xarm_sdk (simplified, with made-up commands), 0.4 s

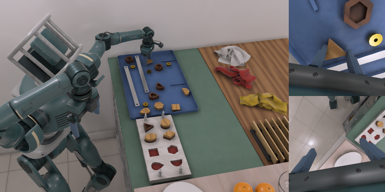R 325 -136 443, 0 0 -100, 0 100 0, 110. L 95 775 29, 0 -1 -100, 6 -100 1, 47. Base. Camera 837 -689 1239, -34 65 -68, 88 47 0
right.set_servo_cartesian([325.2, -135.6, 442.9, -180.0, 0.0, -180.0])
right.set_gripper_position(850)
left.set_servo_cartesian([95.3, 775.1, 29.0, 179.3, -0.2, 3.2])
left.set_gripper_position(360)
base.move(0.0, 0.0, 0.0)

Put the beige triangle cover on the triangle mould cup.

right.set_servo_cartesian([325.1, -135.8, 442.9, -180.0, 0.0, -180.0])
left.set_servo_cartesian([114.3, 740.9, 94.7, 179.3, -0.2, 3.2])
left.set_gripper_position(283)
base.move(-0.1, 0.1, 0.0)
